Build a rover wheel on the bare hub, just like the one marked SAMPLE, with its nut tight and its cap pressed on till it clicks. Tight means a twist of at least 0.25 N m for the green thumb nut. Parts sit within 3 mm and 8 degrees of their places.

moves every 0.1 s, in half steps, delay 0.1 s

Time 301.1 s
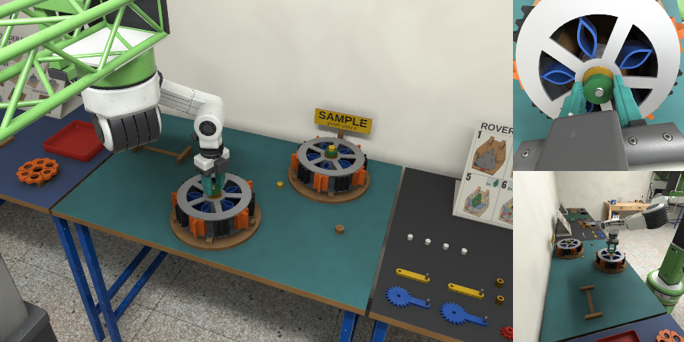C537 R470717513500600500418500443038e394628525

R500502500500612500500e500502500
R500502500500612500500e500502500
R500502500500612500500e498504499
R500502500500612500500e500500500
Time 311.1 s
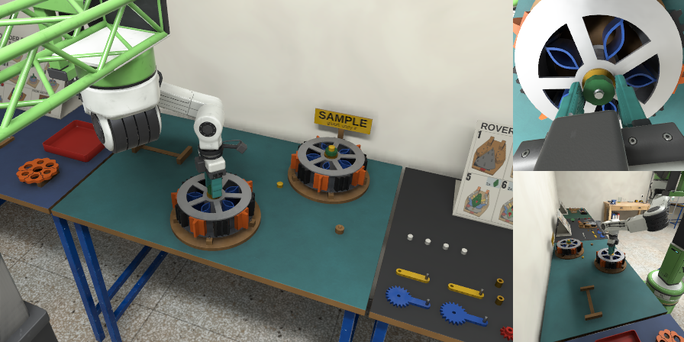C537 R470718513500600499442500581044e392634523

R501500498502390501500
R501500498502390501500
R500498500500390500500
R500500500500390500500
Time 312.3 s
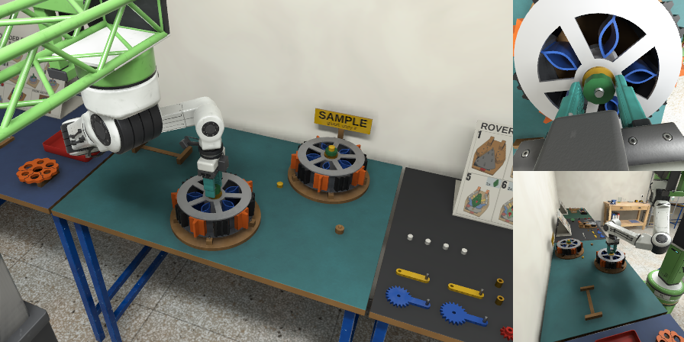C537 R470718513500600499490499400044e389667503

R498498499502390501500e499496504
R501498498500390500500e502500501
R500500500500390500500e502504497
R500500500500388500500e500500500
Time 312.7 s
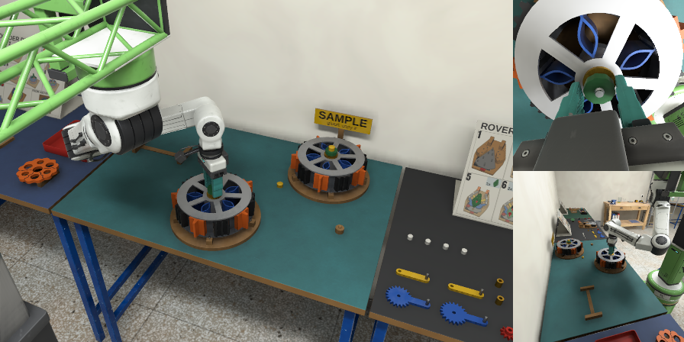C537 R470718513500600500565500424044e389667503

R500500500500388500500e499494504
R500500500500390500500e498492506
R501500498500390500500e500500500
R501498498500390500500e501506496
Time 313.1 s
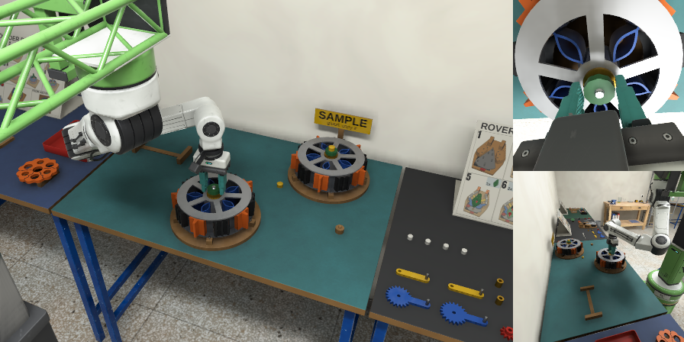C537 R470718513500600500599500485044e388666504

R500498500500390500500e499504497
R500500500500390500500e499498502
R500500500500390500500e498500499
R500500500500392500500e502508494
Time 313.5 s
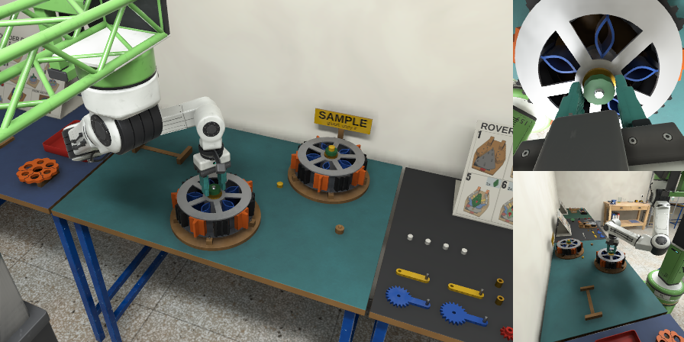C537 R470718513500600500573500568044e389667503

R500500500500426500500
R500500500500468500500
R500498500
R500498500500500500487
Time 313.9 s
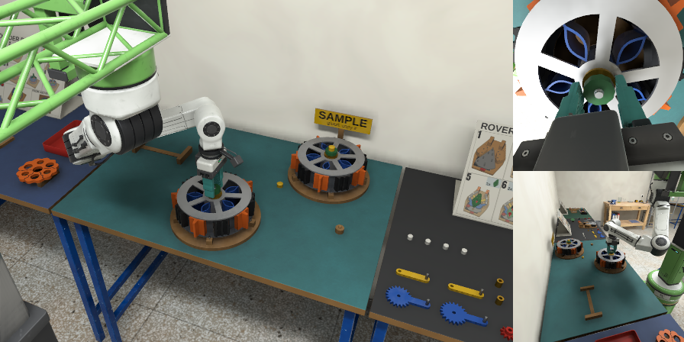C537 R470718513500600500537500593044e389669502

hold
hold
hold
hold
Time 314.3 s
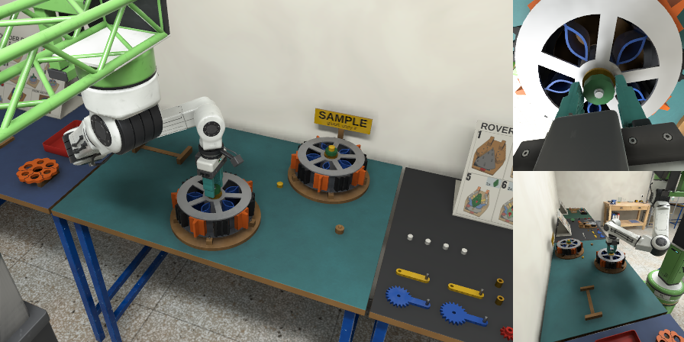C537 R470718513500600500537500593041e389669502

hold
R500500500500504500500
R500500500500536500500e495474518
R500500500500578500490
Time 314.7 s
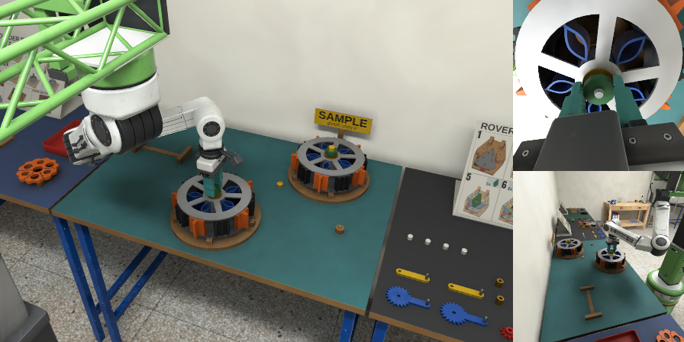C537 R470718513500600500546500589039e389667503

R500500500500604500500
R500500500500610500500e494438542
R500500500500610500500
R500500500500610500500
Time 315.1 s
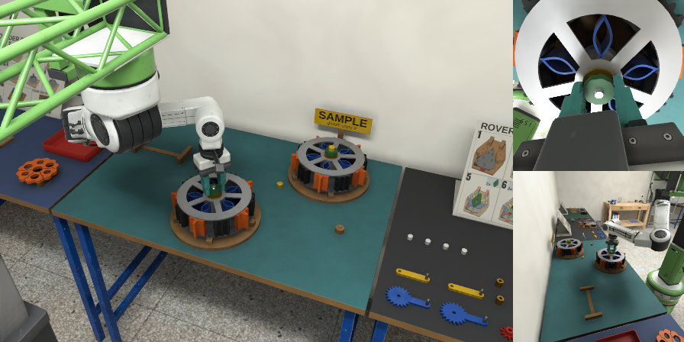C537 R470718513500600500595500531039e388655512

R498500499500610500500e504440534
R498500499498612499500
R498500499498610499500
R498500499500610500500e510446528
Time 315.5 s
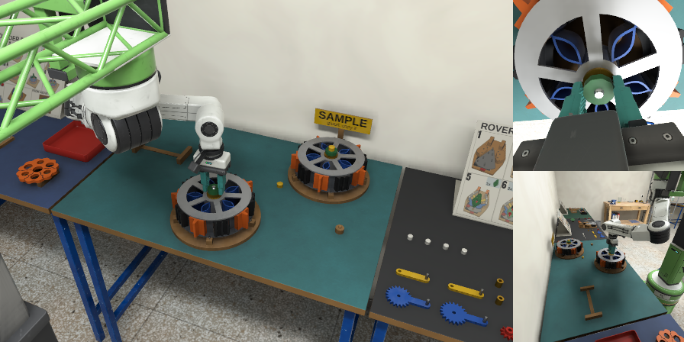C537 R470718513500600500588500453039e390643518

R498500499500610500500
R498500499498610499500
R498500499498610499500e517450521
R498500499500610500500
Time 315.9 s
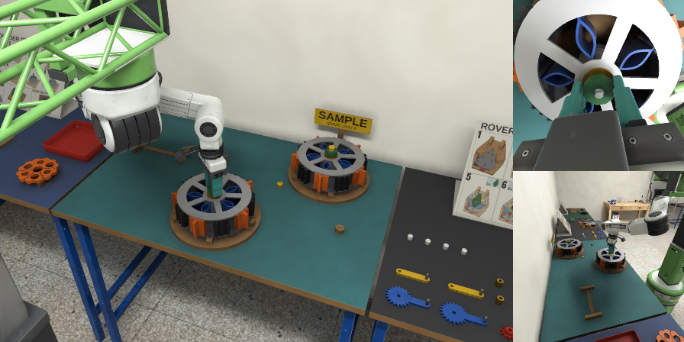C537 R471718513500600500527500404039e393632524

R498500499500610500500e509472511
R498500499500610500500e502488504
R498500499500610500500e495506497
R497500501500612500500e500496500
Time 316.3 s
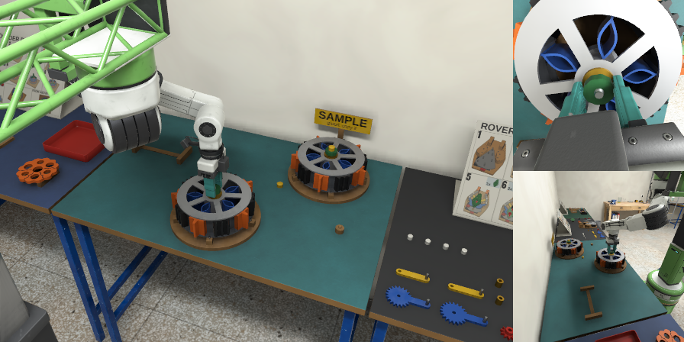C537 R471718513500600500449500414039e394629525

R497500501500612500500e497502498
R497500501500610500500e499504497
R499500502500610500500e499508497
R499500502500610500500e503502499
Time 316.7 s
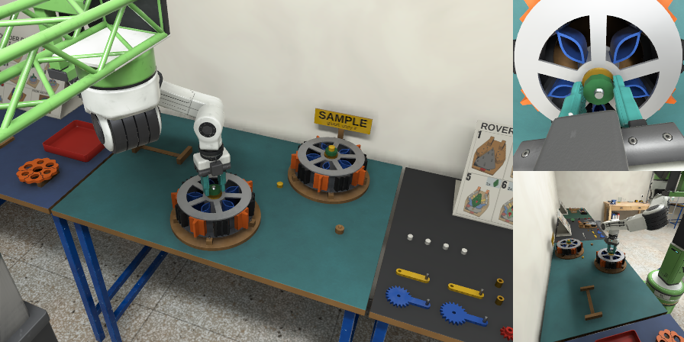C537 R470718513500600500403500478039e394629525

R499500502500610500500e500500500
R499500502500610500500e503494502
R499500502500610500500e502496501
R500500500500610500500e497506498
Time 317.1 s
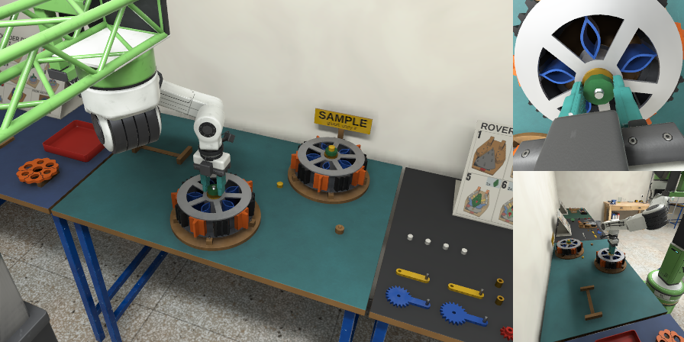C537 R470718513500600500416500555039e395628525

R500500500500610500500e500502500
R500500500500608500500e503496502
R500500500500574500500
R500500500500532500500
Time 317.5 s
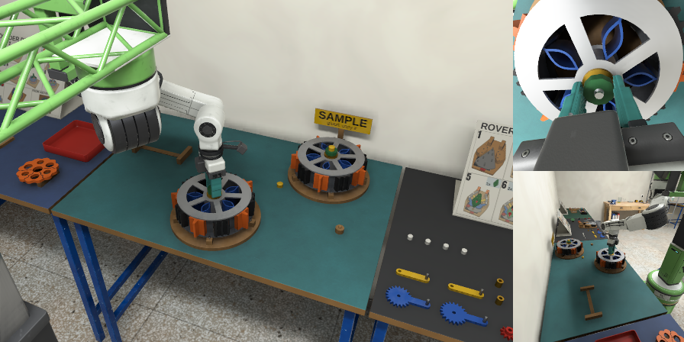C537 R470718513500600500472500596039e395628526

hold
hold
R500500500500500500510
R500500500500500500506
hold
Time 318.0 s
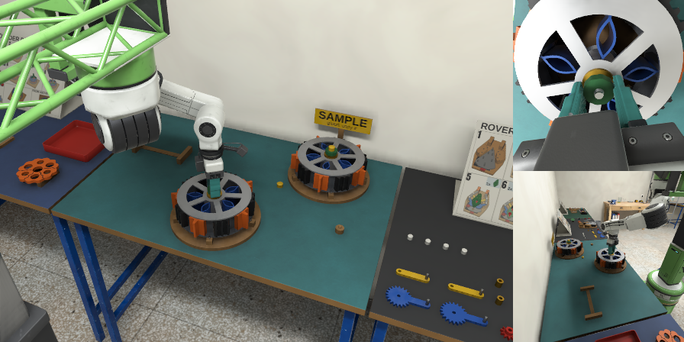C537 R470718513500600500475500597039e395627526

hold
hold
hold
R500498500500496500500
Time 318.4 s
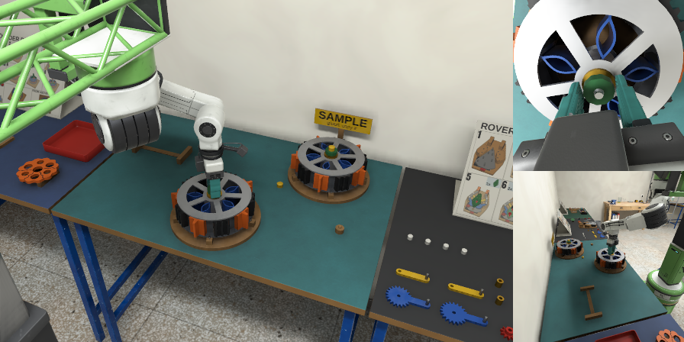C537 R470718513500600500475500597045e395627526

R500498500500464500500
R500500500500422500500
R500500500500396500500
R500500500500390500500
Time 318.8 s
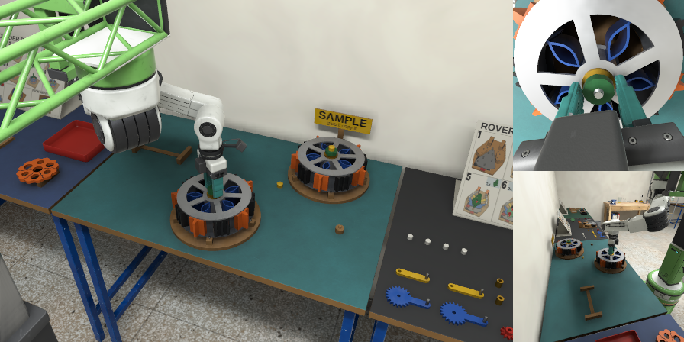C537 R470718513500600500433500574045e393633523

R499500497500390500500
R500500500502390501500
R500498500502390501500
R500500500500390500500
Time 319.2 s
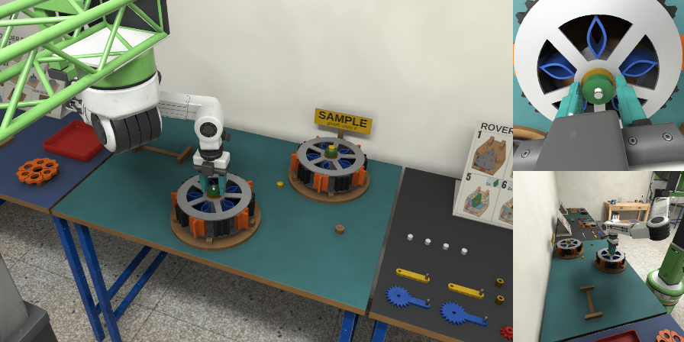C537 R470718513500600500400500503045e389644518

R501500498500390500500
R500500500500390500500
R500500500499390502500
R500500500499390502500
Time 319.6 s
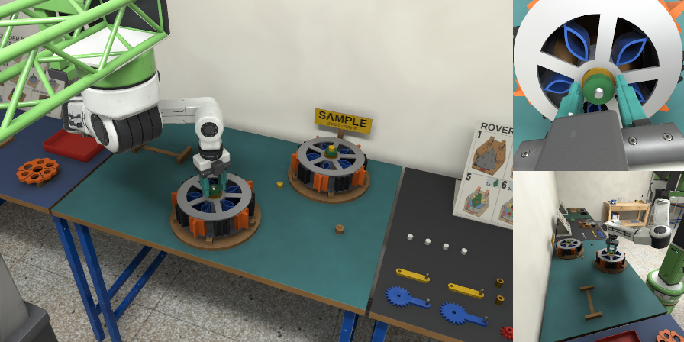C537 R470718513500600499429500430045e388656511

R501500498502390501500
R501498498502390501500
R500498500500390500500e505538474
R500500500500390500500e503512492
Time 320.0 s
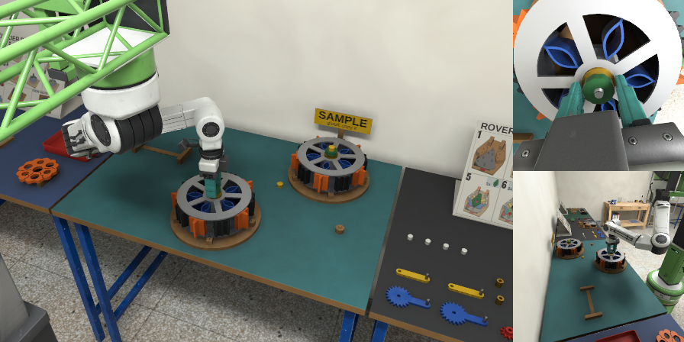C537 R470718513500600500501500400045e388667504

R498500499499390502500e501502498
R500500500499390502500e502506497
R500500500500390500500e502504497
R500500500500390500500e500498500
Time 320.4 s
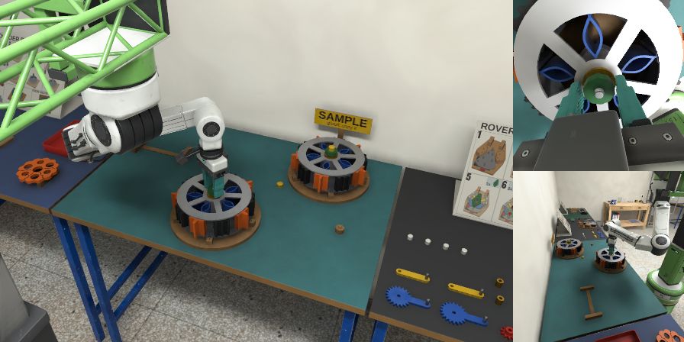C537 R470718513500600499566500425045e389667503

R500500500500390500500e500500500
R500500500500390500500e501498503
R500498500500390500500e501498503
R500498500500390500500e502498501
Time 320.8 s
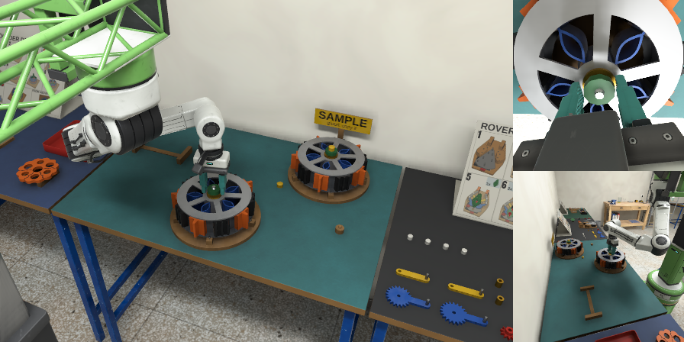C537 R470718513500600500600500505045e388667503

R501500498500388500500e502498501
R501500498500388500500e501502498
R500500500500390500500e503510492
R500500500500394500500e507530478
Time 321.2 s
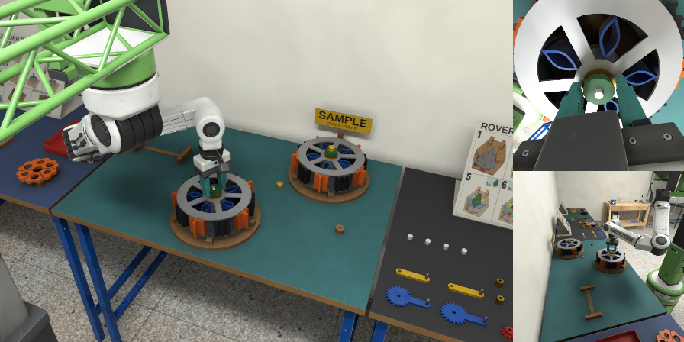C537 R470718513500600500565500576045e389668503

R498500499500426500500
R500498500500468500500
hold
R500500500500500500487
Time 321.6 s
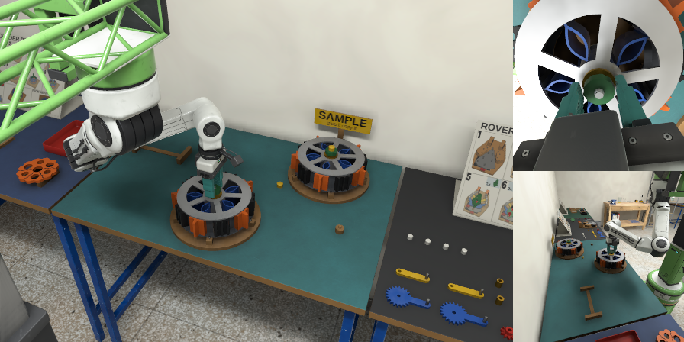C537 R470718513500600500536500593045e390672499

hold
hold
hold
hold
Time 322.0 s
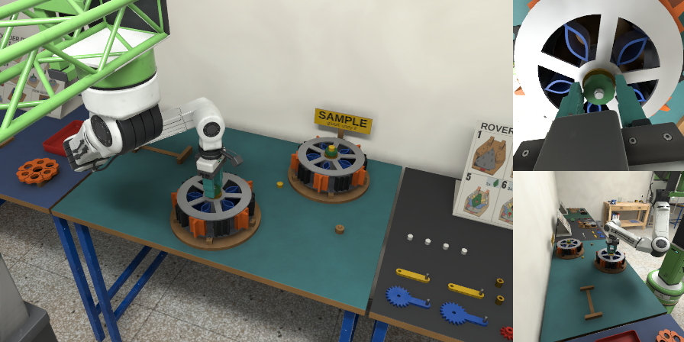C537 R470718513500600500536500593039e390672499

hold
R500500500500504500500
R500500500500538500500
R500500500500580500490e490452537
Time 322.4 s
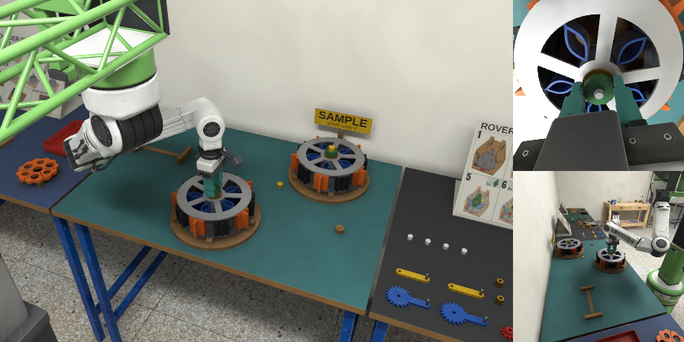C537 R470718513500600500540500592039e390672499

R500500500500604500500
R500500500500610500500
R500500500500610500500e497436541
R500500500500610500500
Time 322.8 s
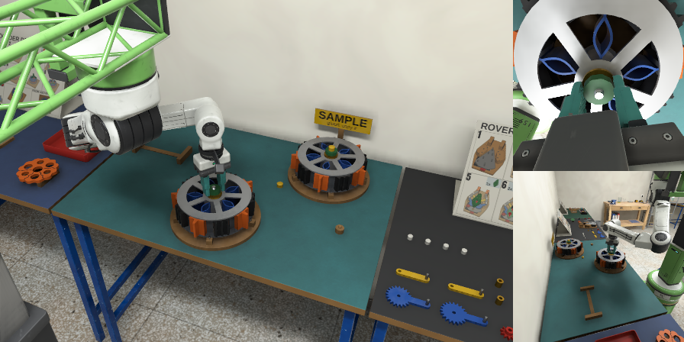C537 R470718513500600500595500531039e388658510

R498500499500610500500
R498500499500610500500e506442535
R498500499500610500500
R498500499500610500500
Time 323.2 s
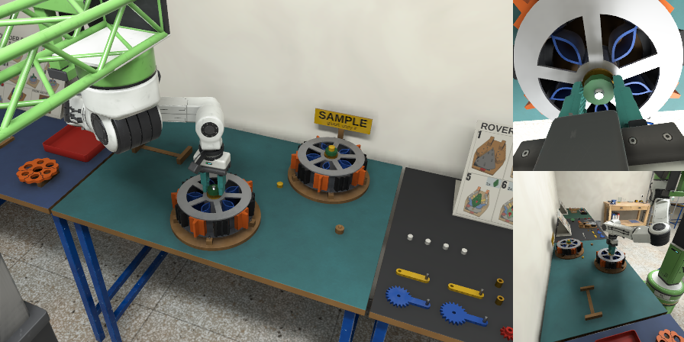C537 R470718513500600500588500453039e389646517

R498500499500610500500e512444529
R498500499500610500500
R498500499500612500500
R498500499498612499500
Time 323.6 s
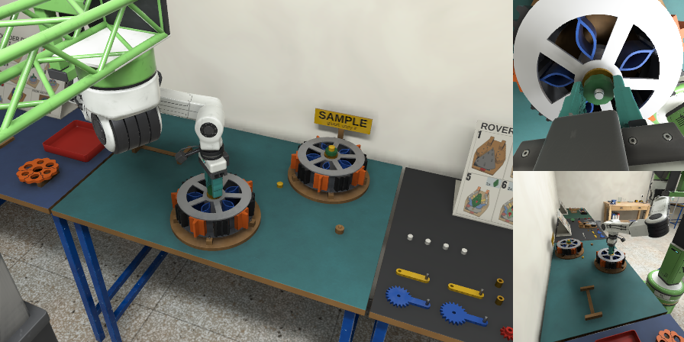C537 R471718513500600500527500404039e392635523

R498500499498610499500e517448521
R498500499500610500500e509472511
R498500499500610500500e504486505
R497500501500610500500e497502498
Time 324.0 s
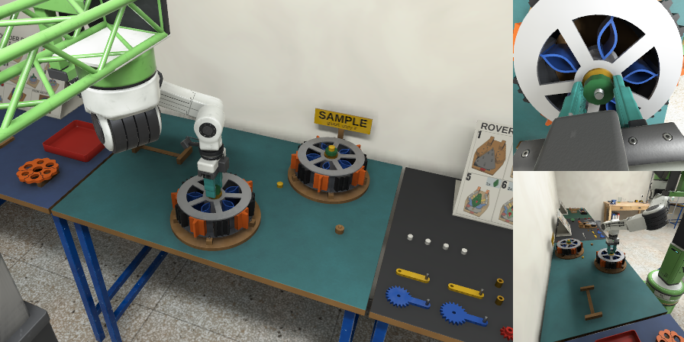C537 R471718513500600500449500414039e395628525

R497500501500610500500e500498500
R497500501500610500500e499506497
R499500502500612500500e498502499
R499500502500612500500e498502499
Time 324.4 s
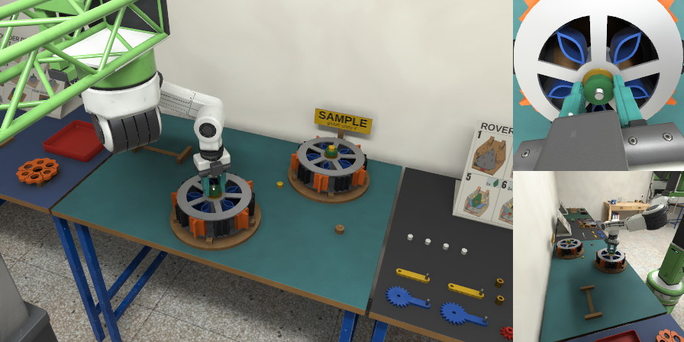C537 R470718513500600500403500477039e395629525

R499500502500610500500e502496501
R499500502500610500500e500500500
R499500502500610500500e495506497
R499500502500610500500e500500500
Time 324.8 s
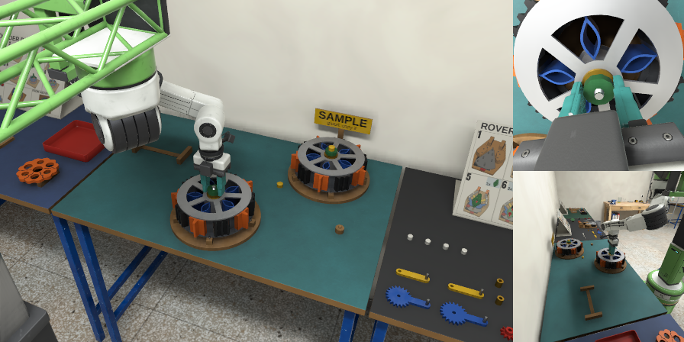C537 R470718513500600500416500555039e395629525

R500500500500610500500e502492504
R500500500500608500500e505494503
R500500500500574500500
R500500500500532500500
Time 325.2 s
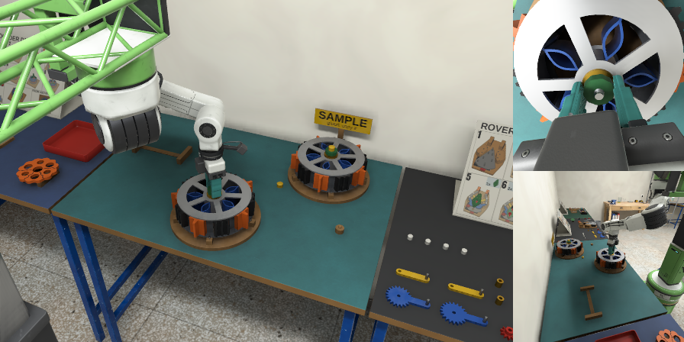C537 R470718513500600500472500596039e395627526

hold
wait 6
R502500501500500500510
R502500501500500500506
hold
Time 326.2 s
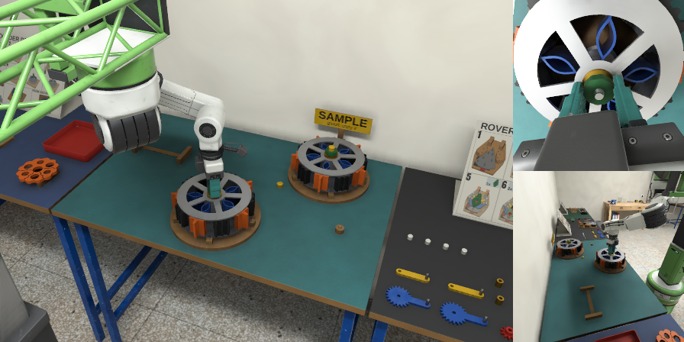C537 R470718513500600500475500597040e396627526

hold
R501500498500484500500
R501500498500442500500
R498500499500408500500
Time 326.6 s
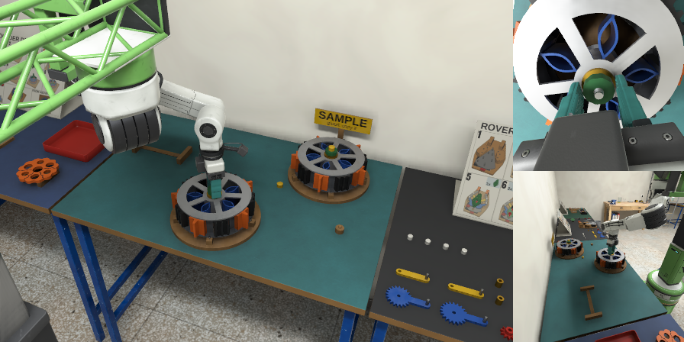C537 R471718513500600500458500591045e395629525

R498500499500394500500
R500498500500390500500
R500498500500390500500
R500500500500390500500
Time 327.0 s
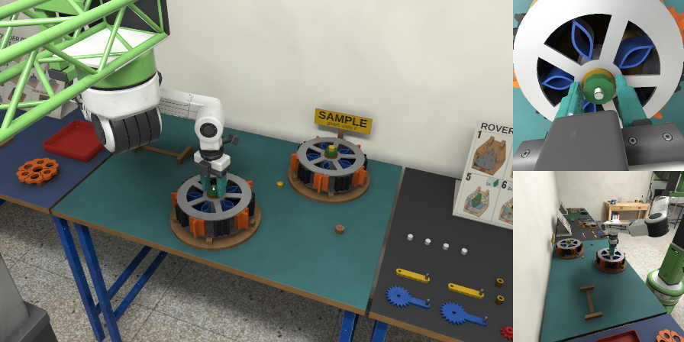C537 R470718513500600499406500534045e391639520

R501500498500392500500
R501500498502392501500
R500500500502390501500
R500500500500390500500e495560463
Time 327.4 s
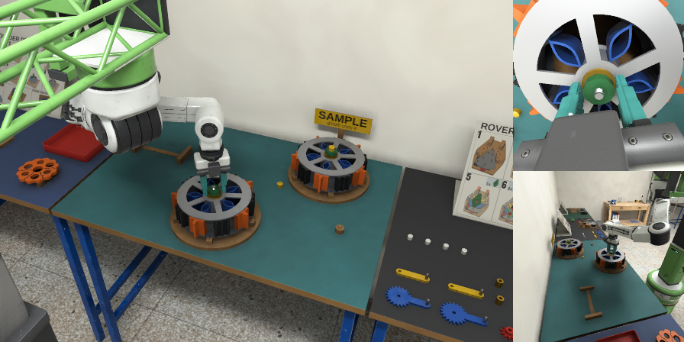C537 R471718513500600500410500456045e388651514

R500500500500392500500
R501500498499392502500
R500500500499392502500
R500500500502390501500
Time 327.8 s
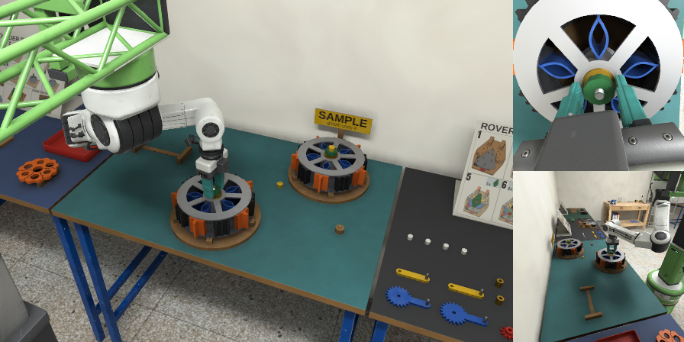C537 R470719513500600499469499405045e388664506

R500498500502390501500e505534474
R501500498500392500500e502508494
R500500500500392500500e501498503
R500500500500392500500e501494506
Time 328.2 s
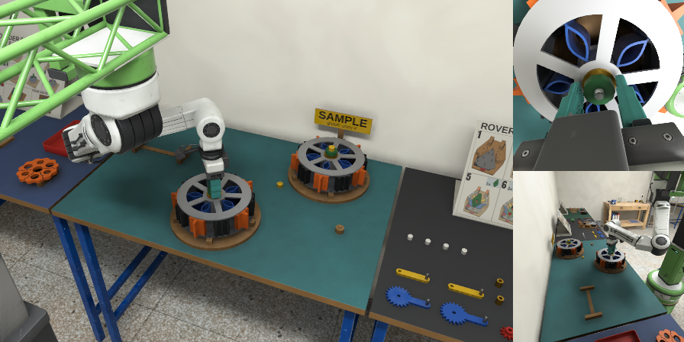C537 R471719513500600500537500407045e389668503

R500498500500390500500e501496503
R498500499500390500500e500500500
R500500500500390500500e500500500
R500500500500408500500e503506495
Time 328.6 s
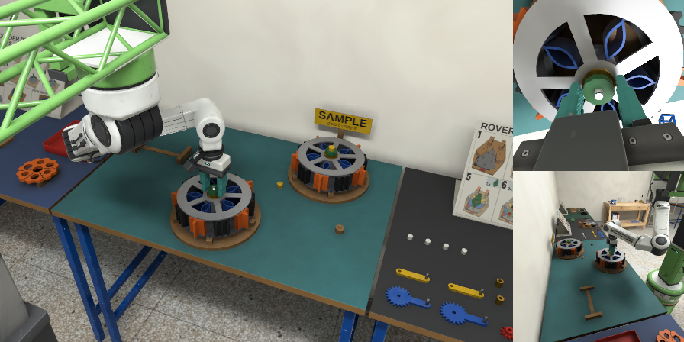C537 R470718513500600500596500472045e389668503

R500500500500448500500
hold
hold
R501498498500502500480
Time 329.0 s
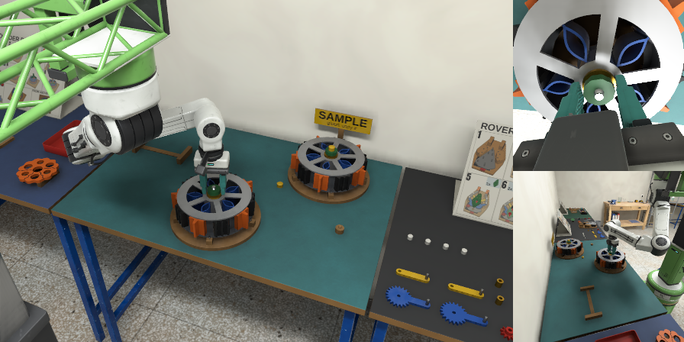C537 R470718513500600500600500494045e389669502

hold
hold
hold
hold
hold
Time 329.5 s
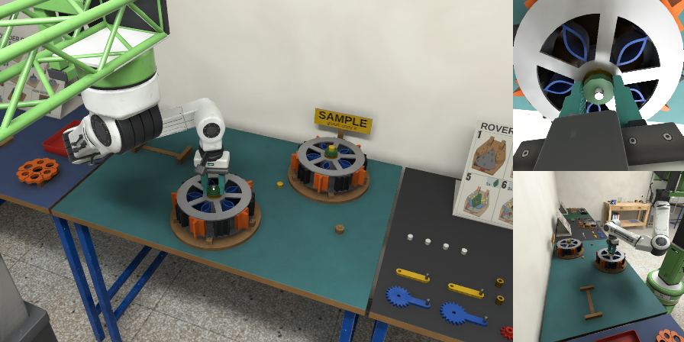C537 R470718513500600500600500494038e389669502

R500500500500516500500
R500500500500556500500
R500500500500590500500
R500500500500604500500
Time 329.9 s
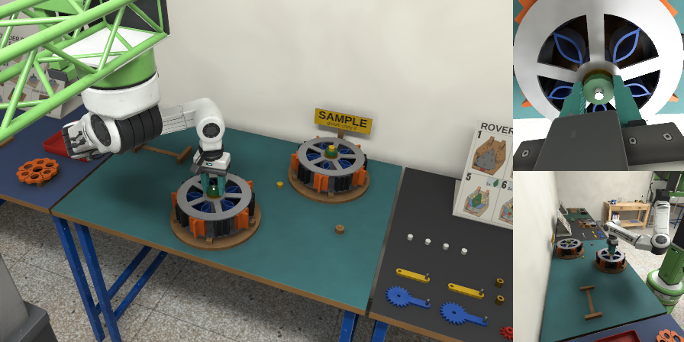C537 R470718513500600500591500459038e388663506

R500500500500606500500
R500500500500606500500e502438540
R500500500500606500500
R500500500500606500500
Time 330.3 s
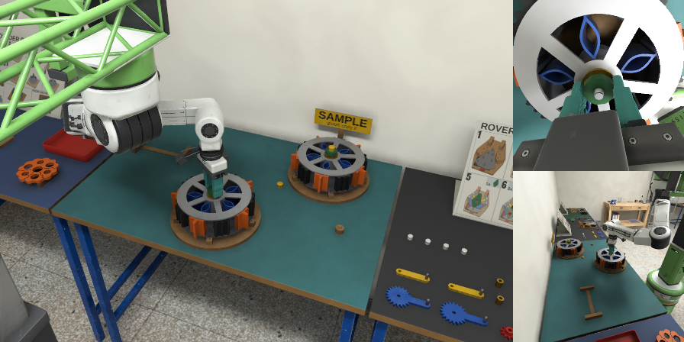C537 R470718513500600500545500411038e388654512

R500500500500606500500
R500500500499606502500
R500500500499606502500
R500500500500606500500
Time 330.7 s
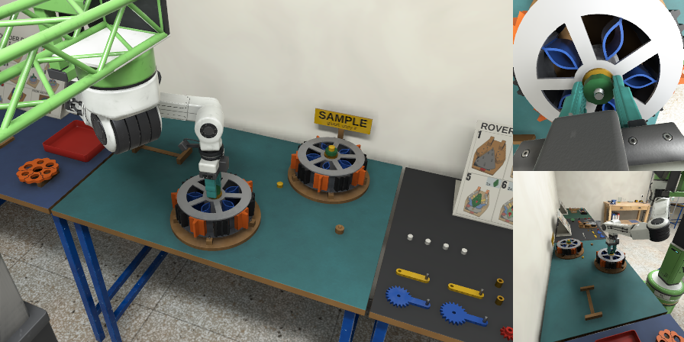C537 R470719513500600500461500408038e390640520

R500500500500606500500e521448526
R500500500499606502500
R500500500499606502500
R500500500500608500500e514474512
